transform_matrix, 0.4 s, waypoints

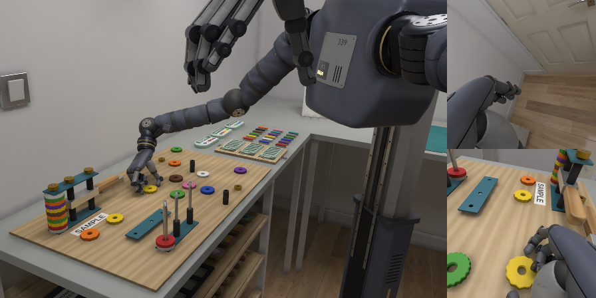R 502 -350 863, -29 37 -88, 79 62 0, 37, tips 16 11 112, 15 82 114, 6 44 74, -10 40 66, -22 39 59. L 479 414 1362, 0 0 -100, -100 0 0, 96, tips 15 12 123, 21 -106 124, 4 -106 125, -13 -107 122, -28 -104 102. Camera 623 767 1423, -29 -89 -35, -96 29 4
right matrix: -0.545 0.788 -0.287 0.502 0.694 0.616 0.372 -0.350 0.470 0.004 -0.883 0.863; gripper: 0.037; thumb: 0.016 0.011 0.112; index: 0.015 0.082 0.114; middle: 0.006 0.044 0.074; ring: -0.010 0.040 0.066; little: -0.022 0.039 0.059
left matrix: 0.000 -1.000 0.000 0.479 -1.000 0.000 -0.001 0.414 0.001 0.000 -1.000 1.362; gripper: 0.096; thumb: 0.015 0.012 0.123; index: 0.021 -0.106 0.124; middle: 0.004 -0.106 0.125; ring: -0.013 -0.107 0.122; little: -0.028 -0.104 0.102

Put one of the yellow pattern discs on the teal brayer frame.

right matrix: -0.545 0.787 -0.288 0.501 0.695 0.616 0.371 -0.350 0.469 0.002 -0.883 0.860; gripper: 0.029; thumb: 0.016 0.017 0.107; index: 0.016 0.077 0.108; little: -0.021 0.039 0.059
left matrix: 0.001 -1.000 0.000 0.480 -1.000 -0.001 -0.001 0.414 0.001 0.000 -1.000 1.362
